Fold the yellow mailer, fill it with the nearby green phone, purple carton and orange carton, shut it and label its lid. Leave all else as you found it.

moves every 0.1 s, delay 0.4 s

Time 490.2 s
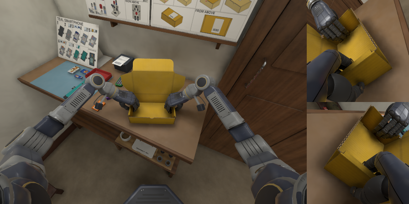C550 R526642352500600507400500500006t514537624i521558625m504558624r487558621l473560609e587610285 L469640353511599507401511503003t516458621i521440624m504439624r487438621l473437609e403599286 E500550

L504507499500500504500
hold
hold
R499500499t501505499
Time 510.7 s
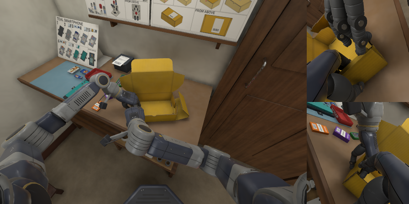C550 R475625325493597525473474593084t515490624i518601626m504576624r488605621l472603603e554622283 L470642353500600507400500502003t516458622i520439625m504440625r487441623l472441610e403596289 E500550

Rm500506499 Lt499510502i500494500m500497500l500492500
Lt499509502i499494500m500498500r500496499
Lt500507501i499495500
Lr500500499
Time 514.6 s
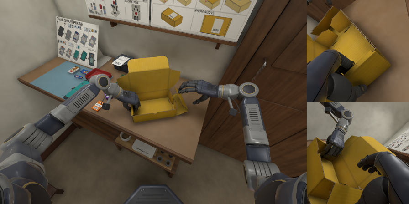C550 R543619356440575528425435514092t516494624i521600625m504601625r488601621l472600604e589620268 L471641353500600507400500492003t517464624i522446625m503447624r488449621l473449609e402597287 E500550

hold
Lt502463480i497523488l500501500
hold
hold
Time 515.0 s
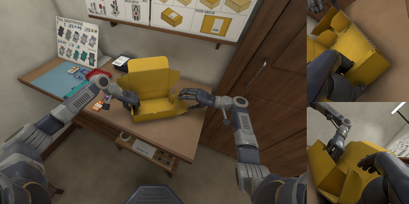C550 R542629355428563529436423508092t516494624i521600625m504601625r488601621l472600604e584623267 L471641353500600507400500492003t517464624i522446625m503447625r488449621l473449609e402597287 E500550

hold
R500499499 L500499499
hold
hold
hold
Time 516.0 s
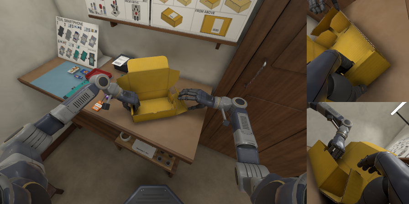C550 R541629355428563529437423507092t516494624i521600625m504601625r488601621l472600604e583623266 L471641353500600507400500493003t517464624i521446625m503447624r488449621l473450609e402596288 E500550

R499500493500502500500 L501500498500507500500
R499500494500502500500 L501499499500507500500
R500501494500502500500 L501499499500506501500
Lt500463480i498524487r501503499l499499500
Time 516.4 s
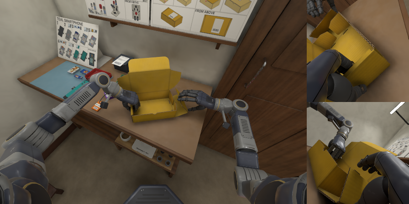C550 R541629353429563532437423510092t516494624i521600625m504601625r488601621l472600604e581625262 L471641353501600507400500502002t517464624i521446625m503448624r487450621l474451609e403596289 E500550

hold
hold
R490504506500497501500
R482506512500495501500
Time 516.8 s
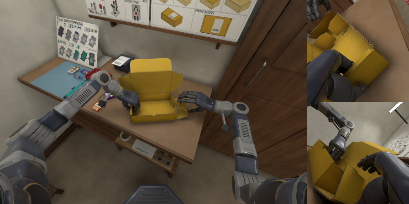C550 R541629351430563534437424512092t516494624i521600625m504601625r488601621l472600604e579627259 L471641353501600507401500511002t517464624i521446625m503448624r487450621l474451609e404595291 E500550

R485501509
R492493502501499500500t499505500i500496500m500495500r500495500l500499501 L501500499
R494490498t500502500i500488500m500488500r500487500l500492504
R494490497i500488500m500488500r500487500l500491504
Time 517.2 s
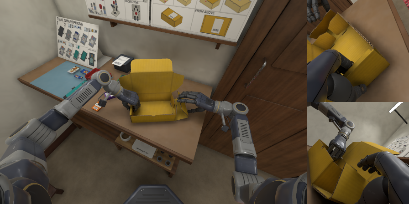C550 R537630353429562532437423510092t516494624i521600625m504601625r488601621l472600604e580626264 L471641353501600507401500511002t516464624i521446625m503448624r488450621l473450609e404595291 E500550

R494492498500500500500i500489500m500488500r500487500l500489503e504498503
R495493499499500499500t500508501i500501500m500501500r500498500l500497501 Lt499464481l500501500
R496495500499500498500t500522502i500497501m500501500
R496496500500500498500t501537499i500489500m500497500
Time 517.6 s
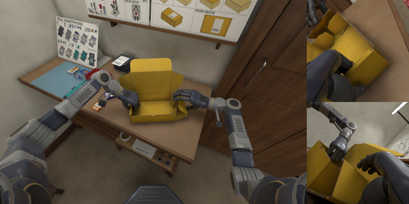C550 R533628354428562531437423508082t515495624i521592626m504593625r488592621l472595607e579626264 L471641353501600507401500511002t516464624i521446625m503448624r488450621l473450609e404595291 E500550

R496497499500501498500t502543494i500481499m500491499
R497499499499501498500
R498500499499500498500t499482500i500506499m500498500r500495500l500495500
R499500500500500498500t498468502i500512500l500495500
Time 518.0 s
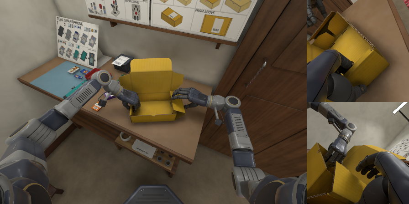C550 R531625354430564530435425509066t515507625i521586626m504589625r488587621l473587610e581625265 L471641353501600507401500511002t516464624i521446625m503448624r488450621l473451609e404595291 E500550

R500501500500500498500t498465501l500499499
R500501499499500498500t499479498i500503500
R500501499499500498500t500489499l499504498
R501501500500501498500t501497500l499504498
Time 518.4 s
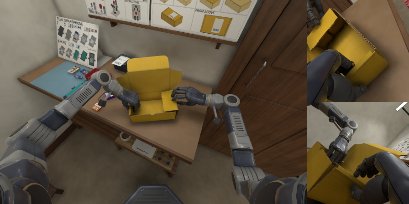C550 R529625355432567530432427510038t516526624i521576625m504581625r488585621l473584611e581625265 L471641353501600507401500511002t516465624i521446625m503448624r488450621l473451609e405595291 E500550

R501501500500501498500t501503500
R500501499499500498500t501507500
Rt500508500
Rt500509501
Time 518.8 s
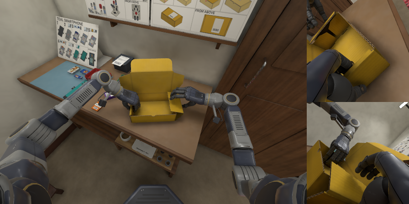C550 R529625355434570529430430511070t514497623i521583625m504582625r488583621l474581611e581624265 L471641353501600507401500511002t516464624i521446625m503448624r488450621l473451609e405595291 E500550

Rt500509501
Rt501509500
Rt501508500
R501500499t501506500
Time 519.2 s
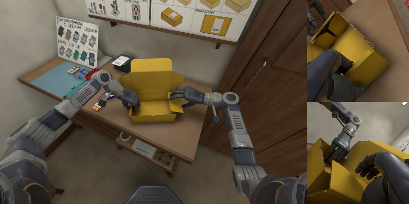C550 R529626355436572529428431512063t515504623i521582625m504582625r488583621l474582611e582624266 L471641353501600507401500511002t516464624i521446625m503448624r488450621l473451609e405595291 E500550

Rt500505500 Lt498463480i499525486r500502499l500499500
hold
Rt500502500
hold
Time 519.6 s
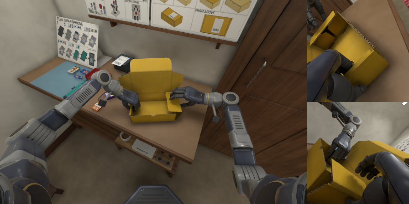C550 R529626355436571529428431512055t515512624i521582625m504582625r488583621l474582611e582624266 L471641353501600507401500511002t516464624i521446625m503448624r488450621l473451609e404595291 E500550

hold
R495503498499502497500t500500501
R489506497498504493500
R487508496497504490500
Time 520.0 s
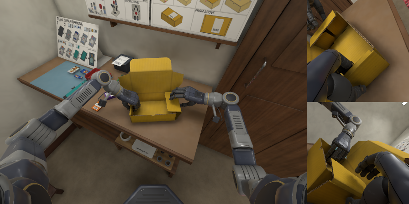C550 R529626355436571529428431512053t515514624i521582625m504582625r488583621l474582611e582624266 L471641353501600507401500511002t515464624i520446625m503448624r487450621l473450609e405595291 E500550

R487510497496503489500t500501500
R490510498496502488500t501500500
R493508498495502485500t501501500i500497500m500498500r500497500l499506498
R496506497495502485500t501500500i500495500m500495500r500495500l499504498
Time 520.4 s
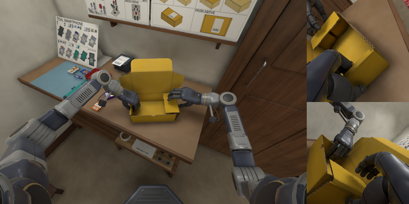C550 R525628355445578529423439517054t515513625i521582625m504582625r488583621l474582611e581625264 L471641353501600507401500511002t515464624i520446625m503448624r487449621l473450609e405595291 E500550

R498503498496502486500i500495500l499503498
R498503498496502486500i500495500m500495500r500495500l499503498
R497503498495502486500i500495500m500501500r500495500l499503498
R497503498495502486500i500496500r500495500l499503498e507484522
